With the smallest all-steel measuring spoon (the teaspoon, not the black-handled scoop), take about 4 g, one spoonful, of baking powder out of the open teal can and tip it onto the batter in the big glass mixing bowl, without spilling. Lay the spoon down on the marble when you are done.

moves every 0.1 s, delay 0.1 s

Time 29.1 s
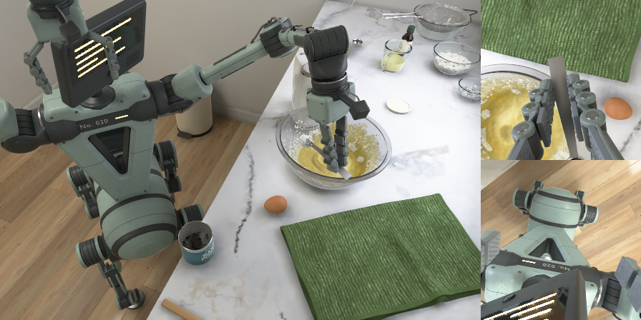C547 R422608399500600500409500459116e345583390 L554638378524594478424504435015e526617466

L541494531501495490500e505509518
L537493528502495488500e504509515
L522492517503498485500
L506492506504500482500
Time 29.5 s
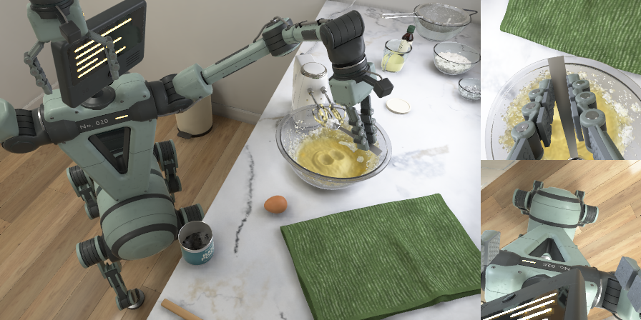C547 R422608399500600500409500459116e345583390 L571635392540590482430517430015e528621474

L496492499504502480500
L494494497504503481500
L494495497504504483500
L493496497504504483500
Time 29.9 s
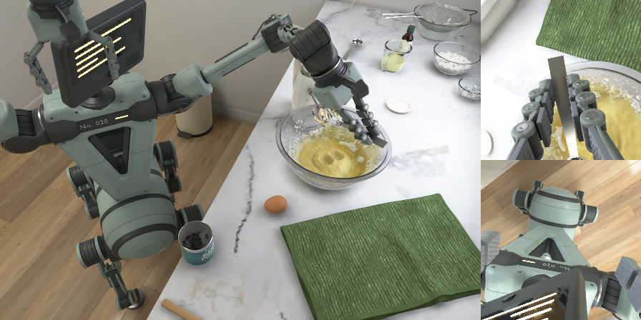C547 R422608399500600500409500459116e345583390 L570632392563576486437541434015e527620477

L492496497504504482500
L492496497504504482500
L493497497504504483500
L492497498503504483500e502504504
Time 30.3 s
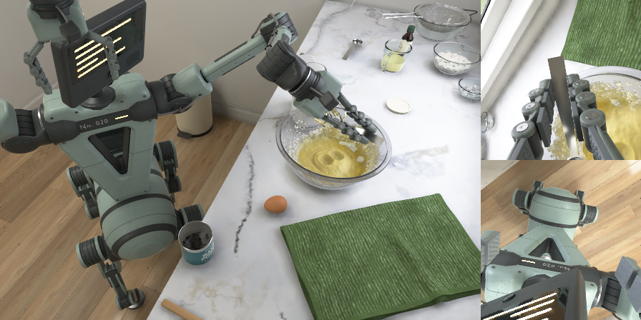C547 R422608399500600500409500459116e345583390 L566630390581557486447561441015e526620480

L492497498503504482500e503506504
L492498498503504482500
L491498498503504482500
L491498499502504482500
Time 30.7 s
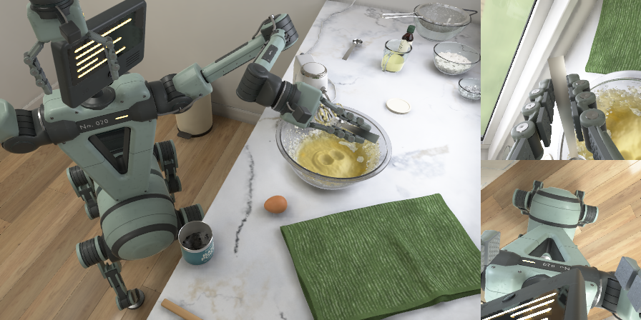C547 R422608399500600500409500459116e345584390 L563629389593533483463577448015e527622481

L492499499502504481500
L492500499502504481500
L491500499501504482500
L491499500501504482500e504508502
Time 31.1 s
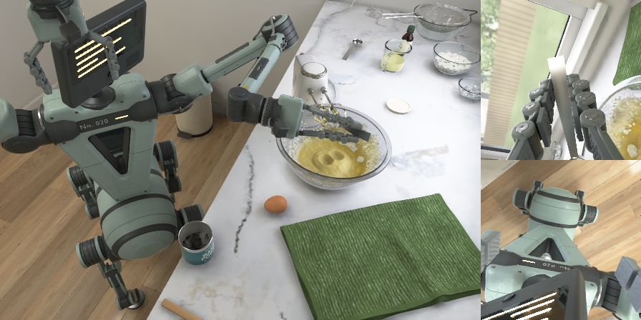C547 R422608399500600500409500459116e345583390 L559629389597506477483586452015e528623483

L491497500500504482500e504509502
L491495500500504482500
L491489501499504481500
L491484501499504481500
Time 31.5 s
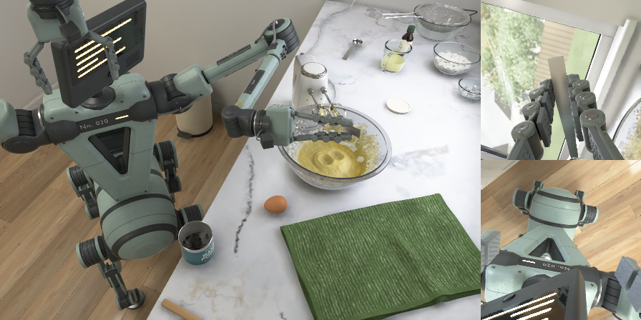C547 R422608399500600500409500459116e345584390 L555627389594479471505588453015e529626484

L492480501499504482500
L492478501498504482500
L492477502498504483500e503511512
L493479502498504485500e503513512
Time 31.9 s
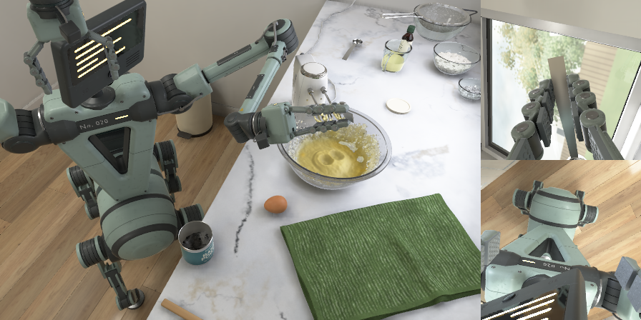C547 R422608399500600500409500459116e345583390 L551618389582454466526583451015e529628488

L495484502498503489500e501507509
L497490501499502493500
L498495500500501496500
hold
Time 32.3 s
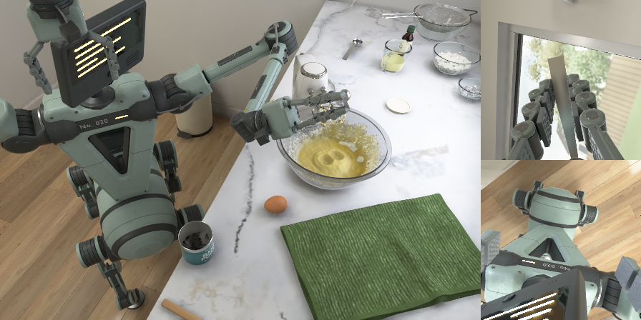C547 R422608399500600500409500459116e345583390 L549611390573442464536578448015e530632491

hold
hold
hold
hold
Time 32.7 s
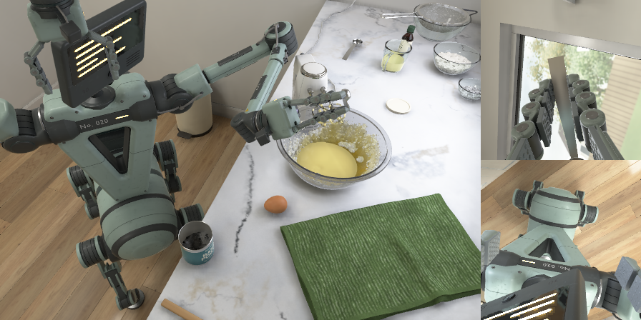C547 R422608399500600500409500459116e345583390 L549612390573442464536577448015e530632492

hold
hold
hold
L498503496500500505500
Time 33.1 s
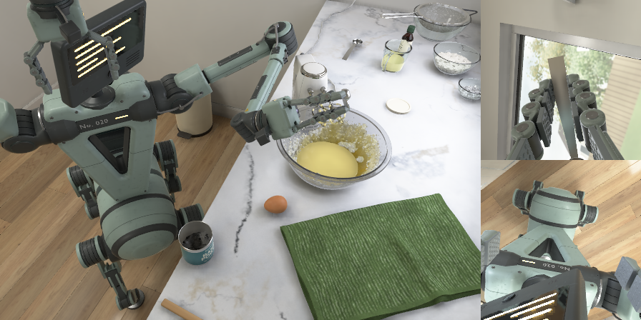C547 R422608399500600500409500459116e345583390 L549612390573442464536577448015e530632492

L494508491501500511500
L488515484504500519500
L483522478506500527500
L479528474507500532500
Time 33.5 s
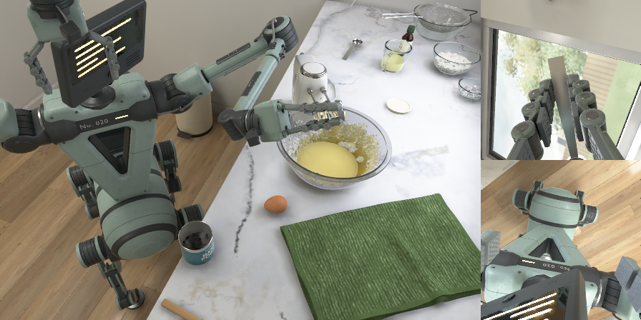C547 R422608399500600500409500459116e345583390 L546616384584460462518585451015e528626486

L477532472507500533500
L475534471507501534500
L473535471508502535500e493489471
L471535472508504534500
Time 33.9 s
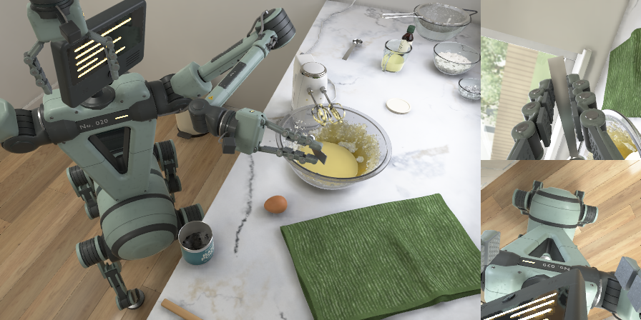C547 R422608399500600500409500459116e345583390 L535630372591509461474587459015e523613470

L470536472508505534500
L471537473508504534500
L472538473507504534500e503508479
L475538475506504534500e507515481
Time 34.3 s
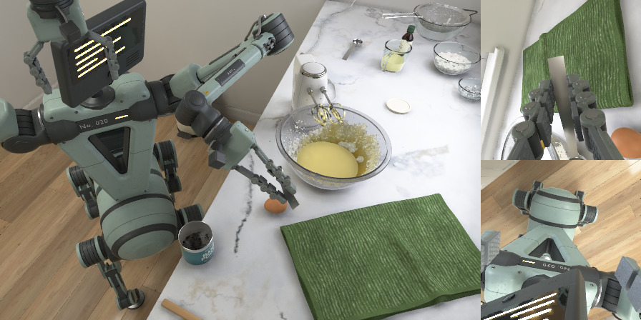C547 R422608399500600500409500459116e345583390 L522646359572557460431566470015e521611458

L478537477506504535500e509518484
L479537478506504535500e510520485
L480538480506504533500e511524485
L485538484504503527500
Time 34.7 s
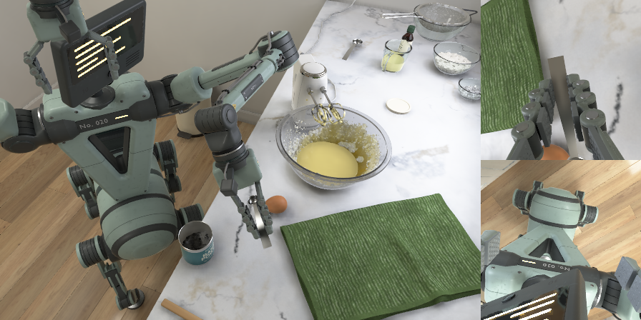C547 R422608399500600500409500459116e345583390 L511662348530588464405524479015e524618450

L490536488503502520500
R500500500 L495527494501501511500
L499518499500500503500
L501511501
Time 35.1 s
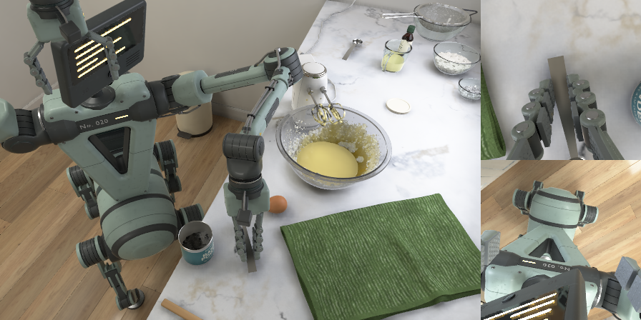C547 R422608399500600500409500459116e345583390 L507676344506594466402500481015e528627446

L501506500
L501503500
hold
L500500501
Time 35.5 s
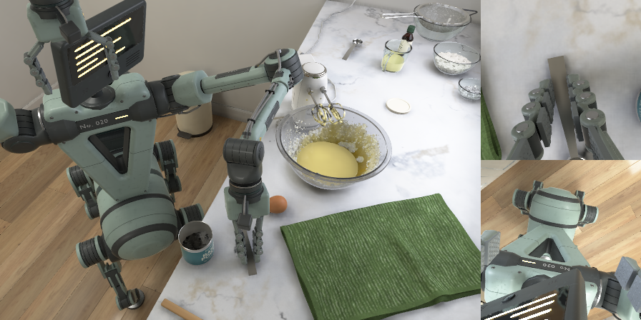C547 R422608399500600500409500459116e345583390 L508678344506594466402500481015e528628446

hold
L500500500500500500525
hold
hold
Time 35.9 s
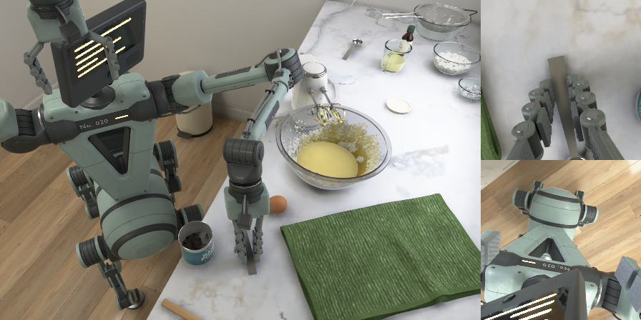C547 R422608399500600500409500459116e345583390 L508678344507594466402500481015e528628446

hold
hold
hold
hold
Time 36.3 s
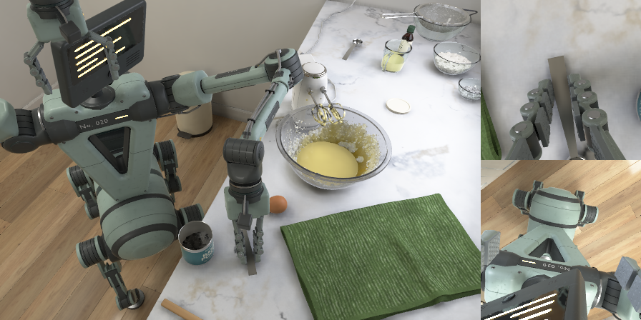C547 R422608399500600500409500459116e345583390 L508678344506594466402500481022e528628446

hold
hold
hold
L500499500
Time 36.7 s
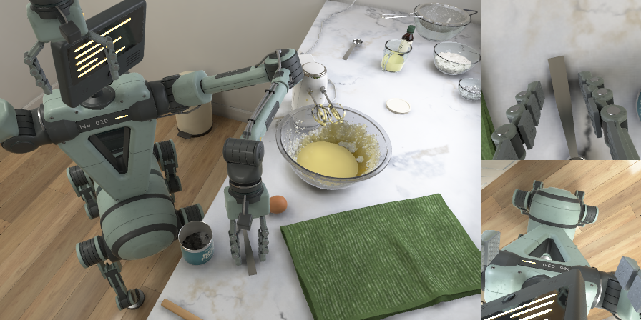C547 R422608399500600500409500459116e345583390 L508678344506594466402500481040e528628446

L500494500
L500488500
L500476500
L500465500500500500540
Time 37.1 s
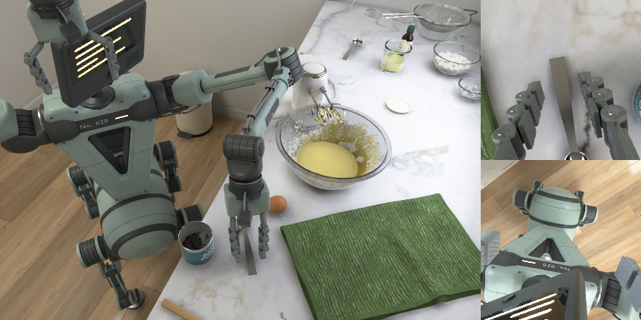C547 R422608399500600500409500459116e345583390 L508674344506594466402500481040e528627446

L500458500
L500454500e490486495
L500454500e490486494
L500458500e489485494
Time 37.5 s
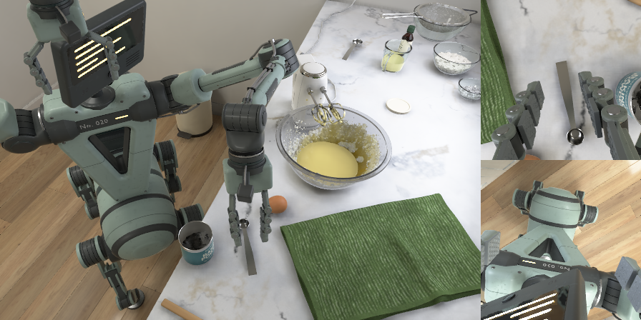C547 R422608399500600500409500459116e345583390 L508655344506594466402500481044e524621445

L500469500
L500481500
L500492499
L500498499
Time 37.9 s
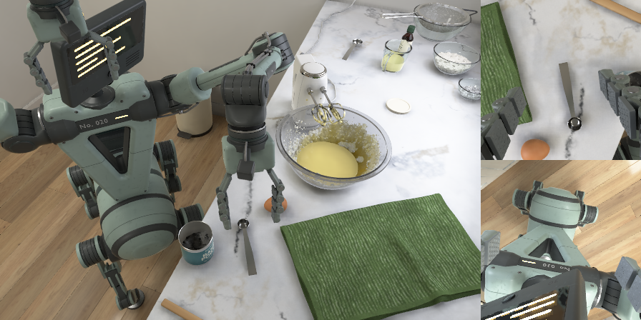C547 R422608399500600500409500459116e345583390 L508643344506594466402500481080e521616443

L500500500
hold
hold
hold
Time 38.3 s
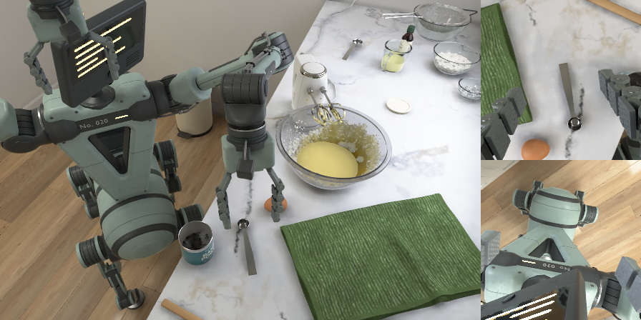C547 R422608399500600500409500459116e345583390 L508643344506594466402500481080e520615443

hold
hold
hold
hold
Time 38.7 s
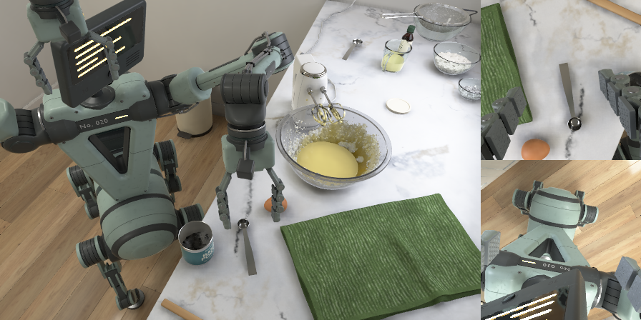C547 R422608399500600500409500459116e345583390 L508643344507594466402500481080e520615443

hold
hold
hold
hold
